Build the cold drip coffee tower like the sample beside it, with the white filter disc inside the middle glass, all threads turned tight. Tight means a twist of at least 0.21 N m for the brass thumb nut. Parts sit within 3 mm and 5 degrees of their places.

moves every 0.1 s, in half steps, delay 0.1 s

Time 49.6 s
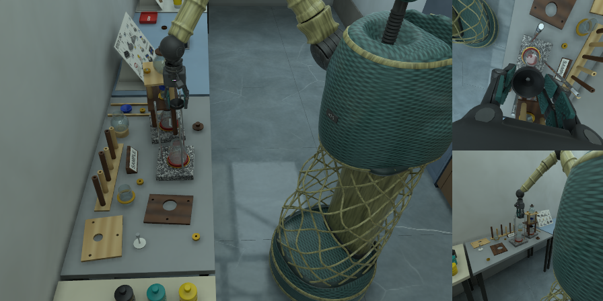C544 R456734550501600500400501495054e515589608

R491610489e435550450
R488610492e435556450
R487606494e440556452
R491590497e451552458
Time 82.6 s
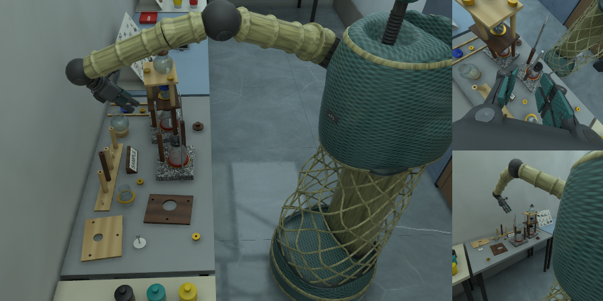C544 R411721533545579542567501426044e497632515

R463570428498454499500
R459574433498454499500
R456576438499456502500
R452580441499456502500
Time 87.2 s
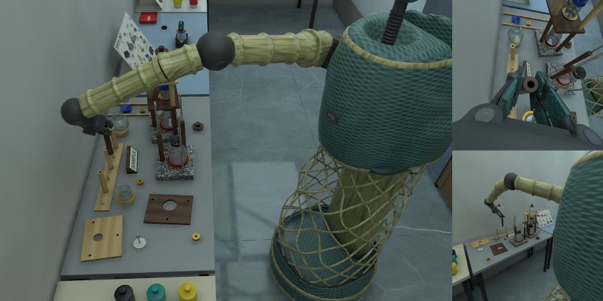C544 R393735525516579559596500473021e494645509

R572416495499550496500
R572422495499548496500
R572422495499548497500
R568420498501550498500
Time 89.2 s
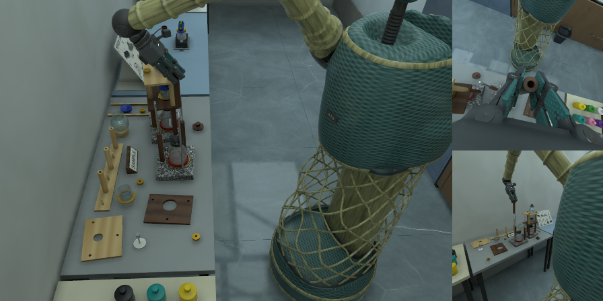C544 R459684532562579501505497400021e533590512

hold
R498518499
R497536497
R497538497
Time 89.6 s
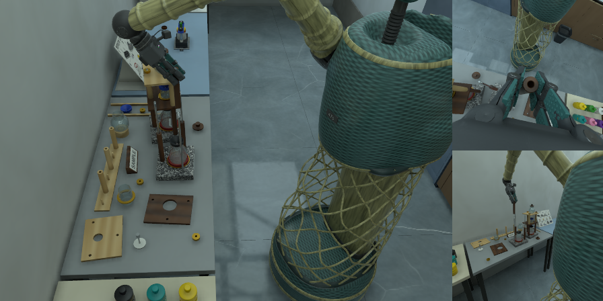C544 R459688532562579501505497400021e531591512

R498530499
R501526503499500502500
R501526503
R500526500
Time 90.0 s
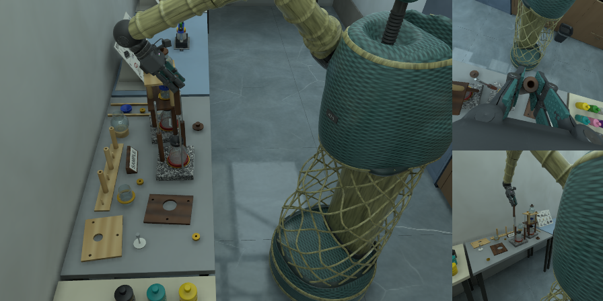C544 R459694532562579500505497400021e529593511

R498524499
R500516500
hold
hold
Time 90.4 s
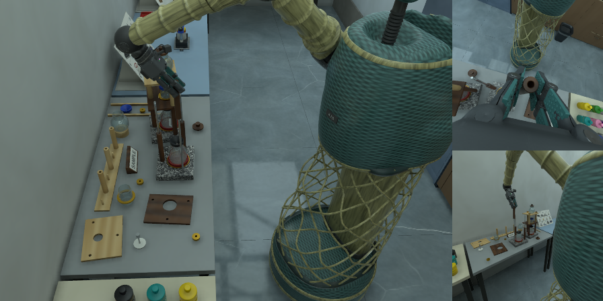C544 R459698532562579500505496400021e527595511

hold
R501520496504500501500
R501540492506500502500
R501554492506500500500
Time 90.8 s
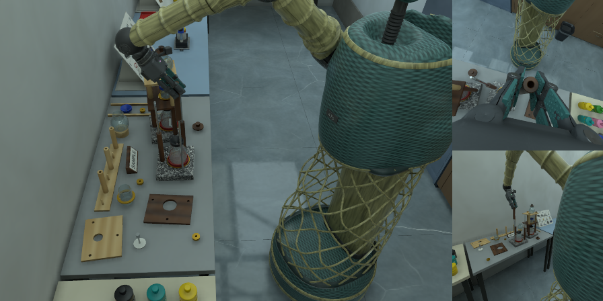C544 R459702531561579502505499400021e527597508

R501562496
R503576499
R500592500
R500600500
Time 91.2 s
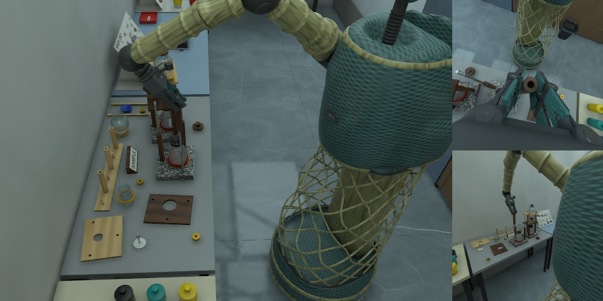C544 R459718531561579503505500400021e521605506

R501602498
R501600498
R500600500
R500600500
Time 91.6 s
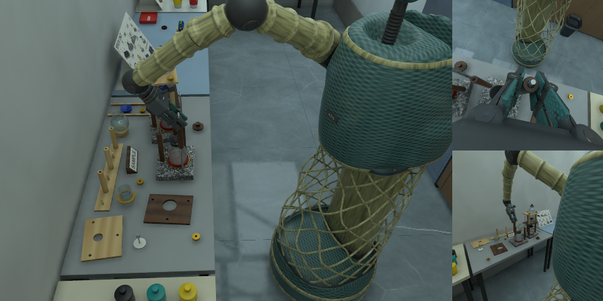C544 R459741531561579503505500400021e512617505

R500602500
R500600500
R500594500
R501576498
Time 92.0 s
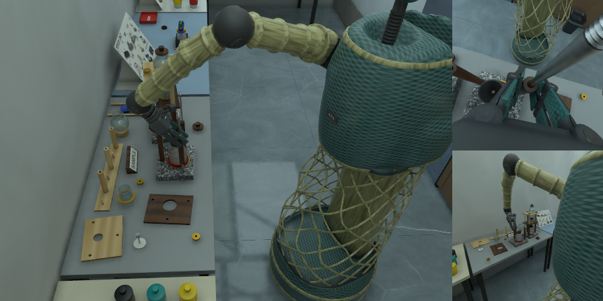C544 R459765531562579503505500400021e504630504

R503558499
R500534500
R500518500
R500506500
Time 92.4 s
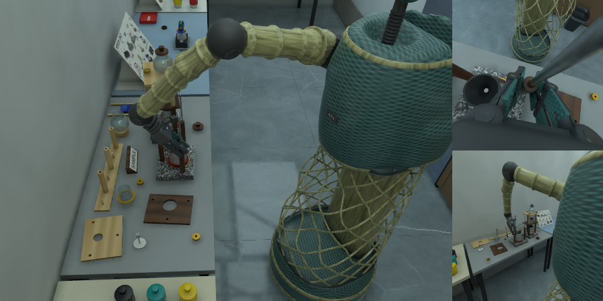C544 R459771531561579503505500400021e501636504

hold
hold
R501500498500500500517
hold
hold
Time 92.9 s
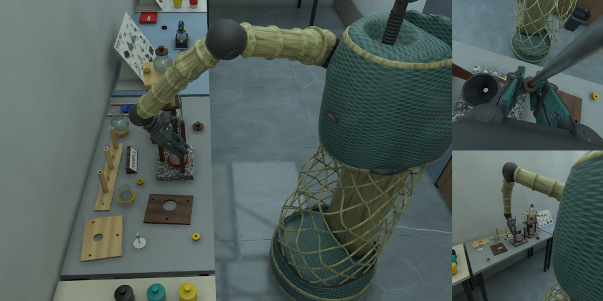C544 R459772531561579503505500400027e501637504

R502500501
hold
hold
hold
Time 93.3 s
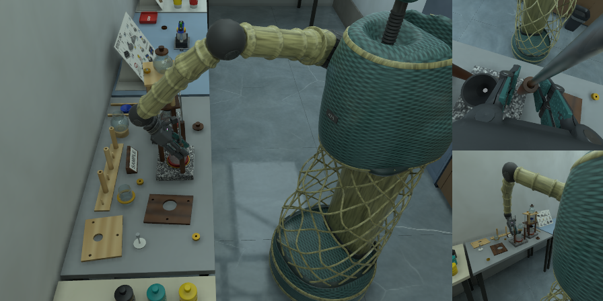C544 R459772531561579503505500400038e501637504

R479476499
R458454498
R452446498
R457450496
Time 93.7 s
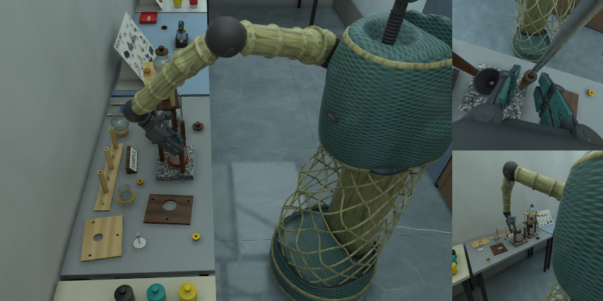C544 R452764530561579503505500400038e500634506

R465462497499494502500
R472474495499486504500
R470478488500472506500
R463476483499460508500
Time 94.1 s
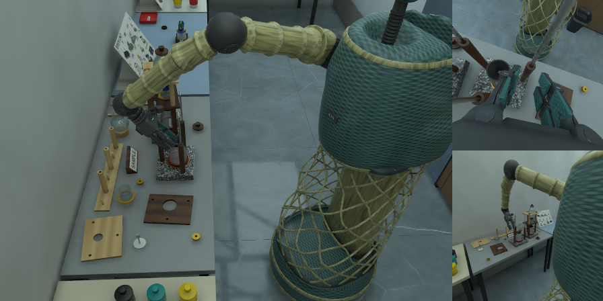C544 R445757529558581509516500401038e502633506

R458476479497454509500
R457478479496452511517
R457484479496450511500
R457490477495448509500
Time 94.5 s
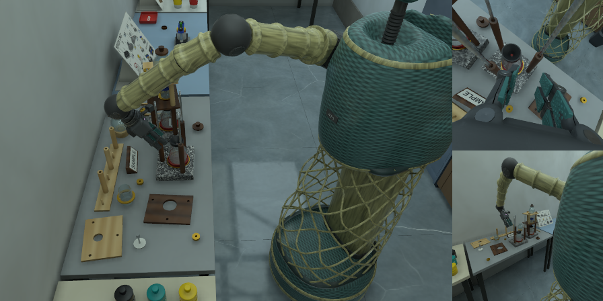C544 R435753525546585526550500413055e506632501

R460500476495448509500
R460508474492448510500e506486502
R467518474490448509500e497480516
R472524476491448508500e501486509
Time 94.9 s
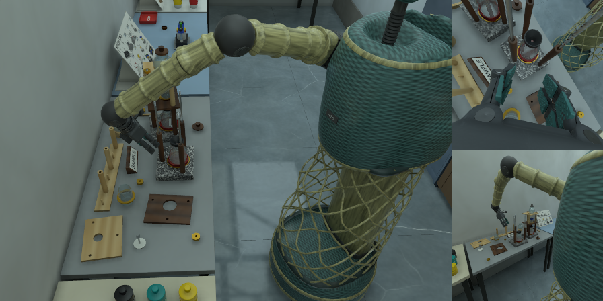C544 R427754519528589536579500439055e507630501

R481534475489448507500
R488538473489446507500
R496538475488446504500
R501538477489446502500
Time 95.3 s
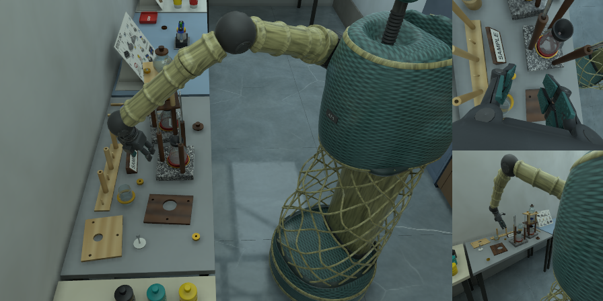C544 R424762514510593536597499476055e508629500

R507540479487444502500
R515540480487444502500
R522536480487444500500
R526534479488444498500
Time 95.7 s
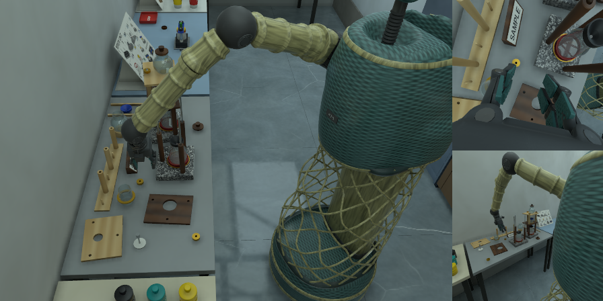C544 R426771509495596529598499518055e508625503

R530532481486444497500
R535532484487442495500e477476554
R539530486489442494500e471482560
R541530484490442492500e472488556
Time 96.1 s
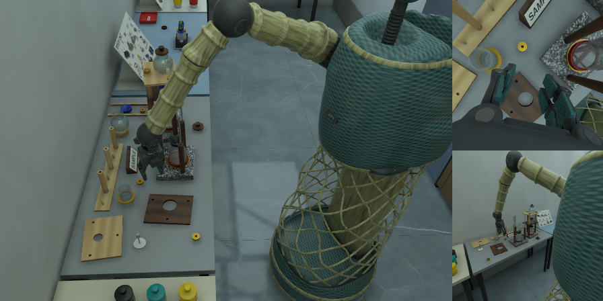C544 R434778505489598516581500558055e504621513

R541532484491440490500e472496550
R542534487491440489500e467504554
R542538489492442487500
R540546488492440487500
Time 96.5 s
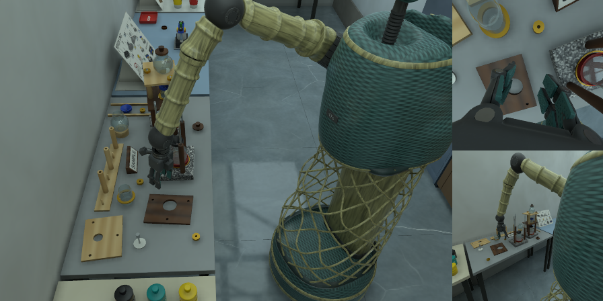C544 R443786502492600505547499588055e497621524

R533554490494442487500
R528560493496444488500
R516554495499458491500
R509544499500472494500
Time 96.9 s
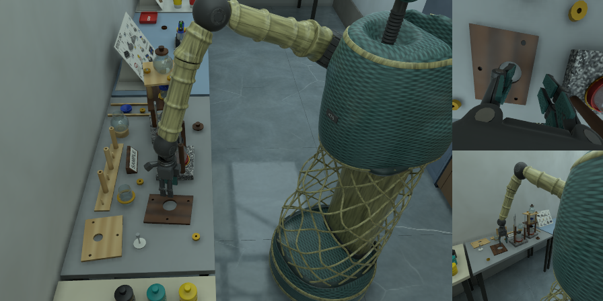C544 R448798500499600501509500600055e488631533

R504524499499486497500
hold
hold
hold
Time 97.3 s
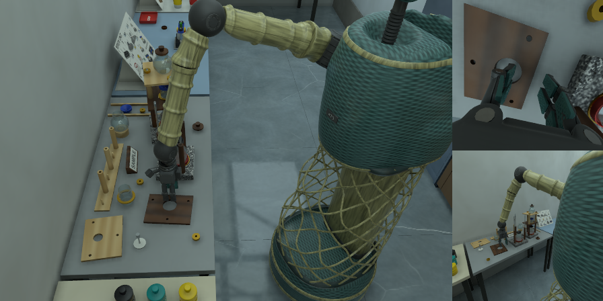C544 R449801500500600500503500600055e486634534

R499516497
R499532497
R501530498
R500516500
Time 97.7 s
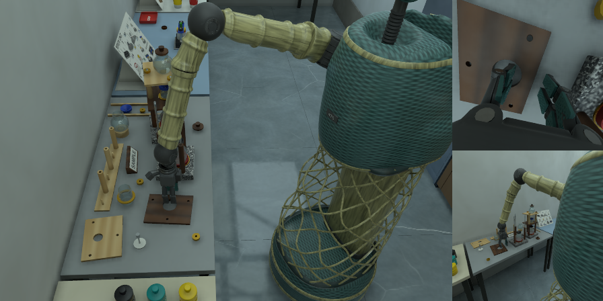C544 R449806500500600500503500600055e485638533

R500506500
hold
hold
R500500500500500500460
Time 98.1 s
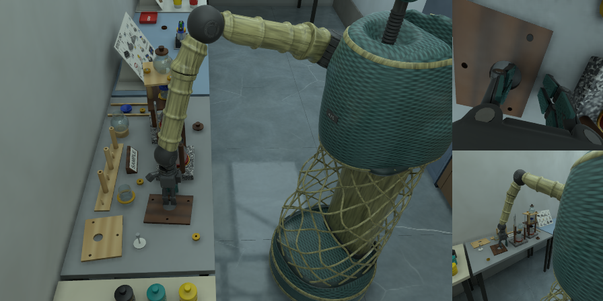C544 R449807500500600500503500600055e485639533

R500498500500500500460
R501498498500500500460
R501500498502500501473
hold
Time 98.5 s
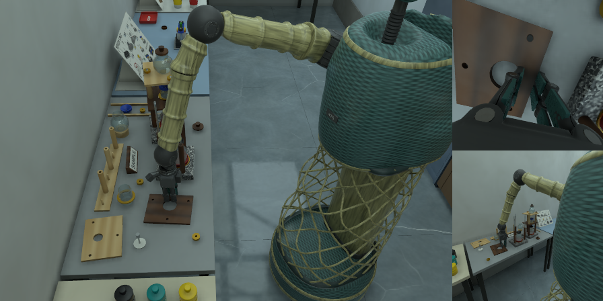C544 R449807500500600500503500600024e485639532

R502500501500500500500
hold
hold
hold
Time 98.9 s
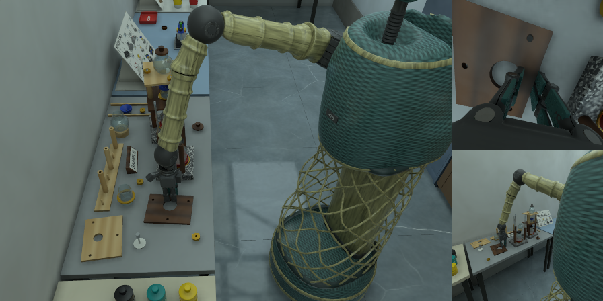C544 R449807500500600500503500600024e485639532

R498486499
R500468500
R500442500500508500500e513454517
R501418503500516500500
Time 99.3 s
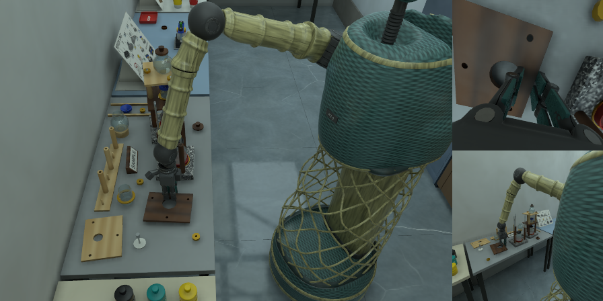C544 R449800500500600501506499600024e487634534

R499402508500524500500
R500396513500532500500
R499396516500538500500
R500396519499540497500
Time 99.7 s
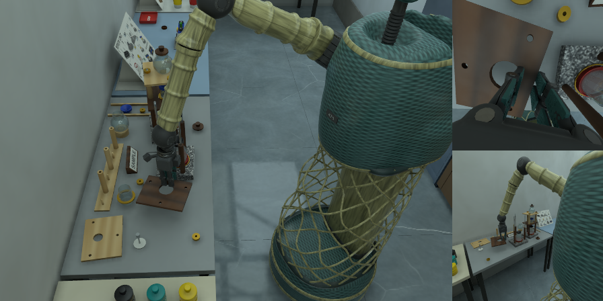C544 R448779503499600500528500596024e495615537

R499396521499542497500e542422531
R499396523500544500500e547424524
R499396523500546500500
R500396523500546500500
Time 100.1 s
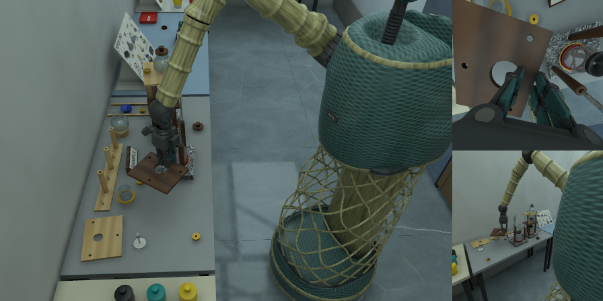C544 R448756507500600500558500582024e505599543

R500396525500546500500
R499398527500546500500
R500398530500546500500e563440513
R502398530501546498500e563444515
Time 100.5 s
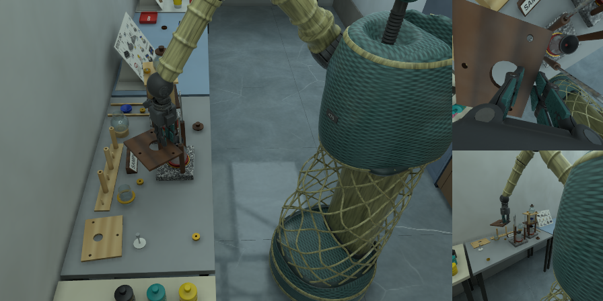C544 R448734513500600500582500557024e519584546

R502400537501544498500e563448513
R503408546500542500500e561452514
R501426564502540501500e550460521
R499448582502536501500e538470526
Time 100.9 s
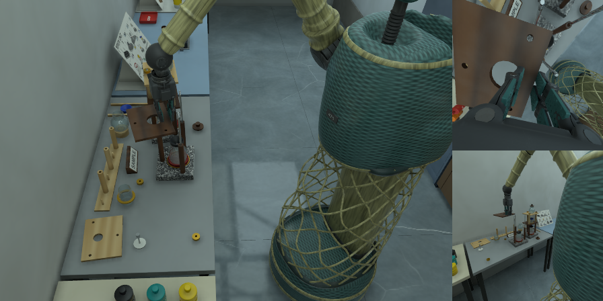C544 R449713526500600500597500524024e532574550

R499478595500534500500e519482530
R501500597500532500500e506490532
R501510585502520501500
R501510564502510501500
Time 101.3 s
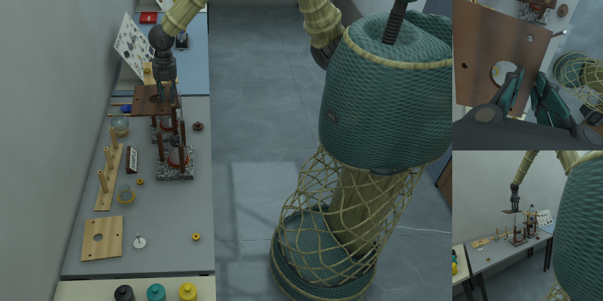C544 R449713544500600500600500506024e534571557

R503506535
hold
hold
hold
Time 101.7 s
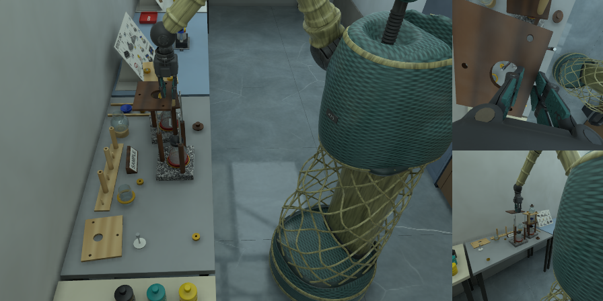C544 R449714548500600500600500504024e534571559

hold
hold
R519502500
R536504500
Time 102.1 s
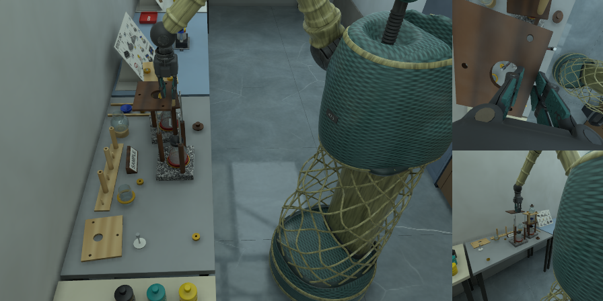C544 R452715548500600500600500504024e534570559

R546504501
R546506501
R542512502
R534518501
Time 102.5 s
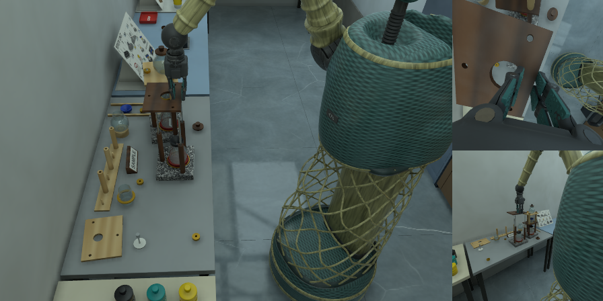C544 R460716549500600500600500504024e539568558

R519522500
R506522500
R500522500
R500522500e483508507
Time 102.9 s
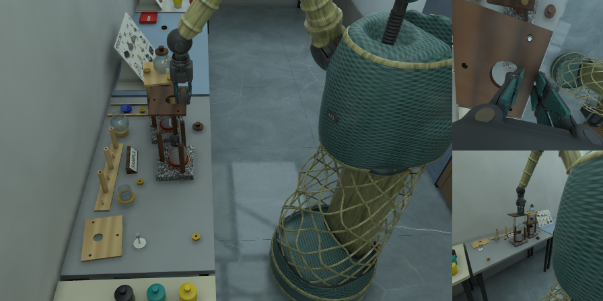C544 R462721549500600500600500504024e537569558

R501514498499500502500e489506509
R503504499e497502503
hold
hold
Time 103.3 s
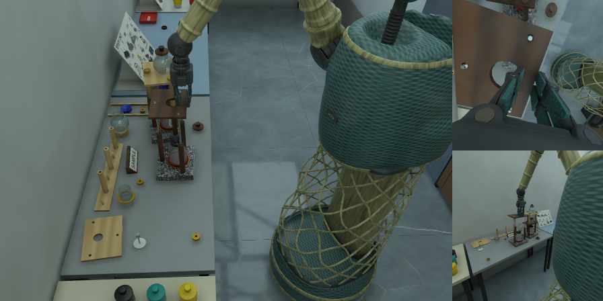C544 R462723549500600500600500505024e535570559

hold
hold
R500502500
R501504498
R501510498
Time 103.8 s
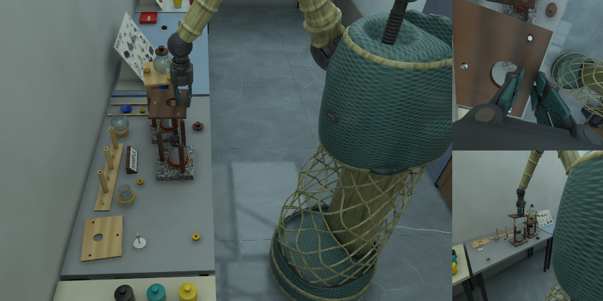C544 R462724549500600500600500504024e535570558

R500520500
R500538500
R500558500
R500578500
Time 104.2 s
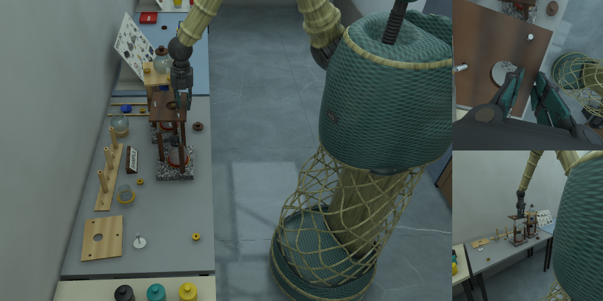C544 R462730549500600500600500505024e529574557

R501588498
R501590498
R500584500
R500566500
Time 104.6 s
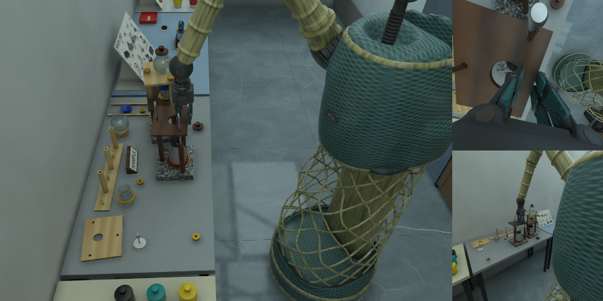C544 R462752549500600500600500504024e515586554

R500548500
R500530500
R501516498e487512506
hold
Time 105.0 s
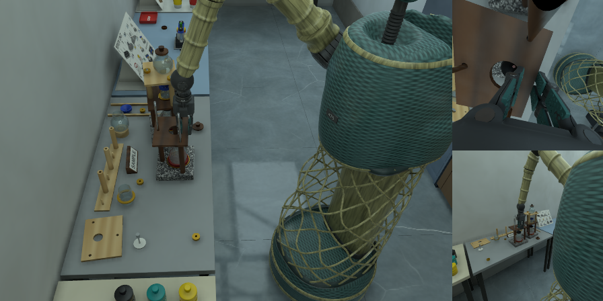C544 R462759549500600500600500505024e509591554

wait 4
R500500500
hold
R500500500500500500529
hold
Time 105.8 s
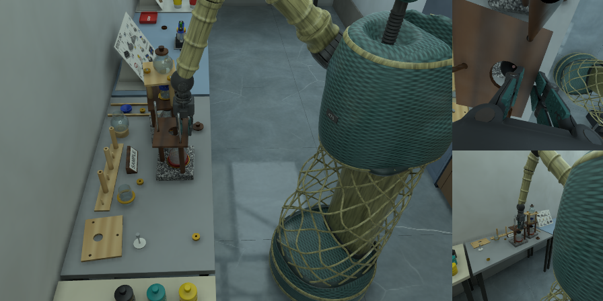C544 R462759548500600500600500505024e509591555

hold
hold
hold
hold
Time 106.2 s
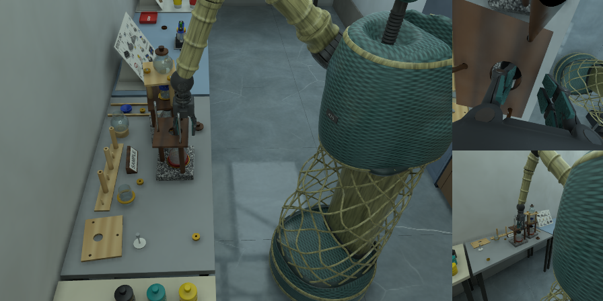C544 R462759548500600500600500505053e509591555

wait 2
R500470500500496500500
R501438498500492500500
R499412496500482500500
R495400490500472500523
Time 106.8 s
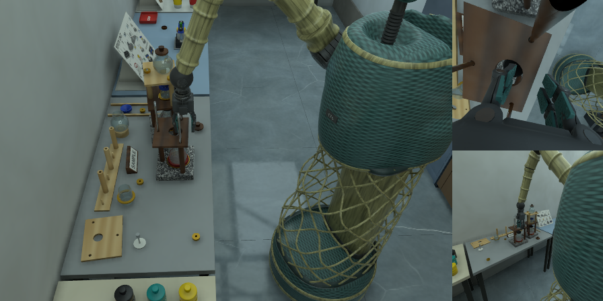C544 R462751548500600500600500509053e517583557

R482398479500466500500
R470404469500462500500e548460527
R456412462500460500500e528476529
R443422457501458498500e509490524
